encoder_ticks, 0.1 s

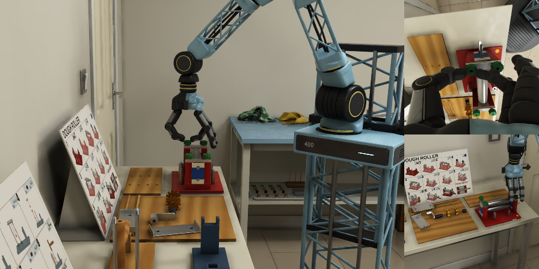R joints 13 26 -44 119 27 45 164, 413 -415 993, 0 1 -100, -53 85 0, 18, tips 0 -22 158, 30 95 176, 0 19 161, -30 95 177. Torso joints 498. Base. Camera 1805 712 1404, -78 -59 -21, -61 79 2
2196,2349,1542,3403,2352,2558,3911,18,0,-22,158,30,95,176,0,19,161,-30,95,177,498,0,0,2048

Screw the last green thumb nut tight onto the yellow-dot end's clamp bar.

2164,2365,1499,3403,2382,2566,4005,3,0,-15,154,30,95,176,0,7,155,-30,94,177,498,0,0,2048
